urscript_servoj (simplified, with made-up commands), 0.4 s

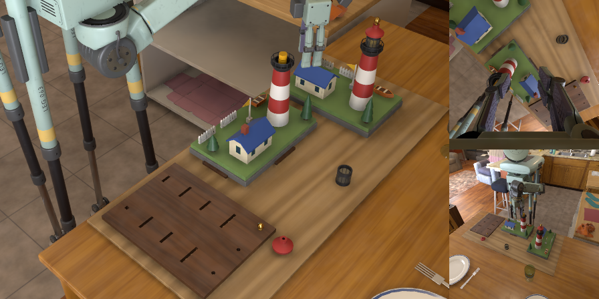R joints -81 111 67 89 68 112 -69, 635 260 286, 0 0 -100, 79 -61 0, 52. Torso joints 586. Base. Camera 1223 -694 996, -49 55 -68, 75 66 0
servoj([-1.4093, 1.9313, 1.1637, 1.5513, 1.1905, 1.9596, -1.2108])
rq_move(145)
set_torso([0.586])
set_base([0.000, 0.000, 0.0000])

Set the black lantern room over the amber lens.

servoj([-1.4102, 1.9309, 1.1638, 1.5517, 1.1916, 1.9588, -1.2096])
set_base([-0.039, -0.060, -0.0001])
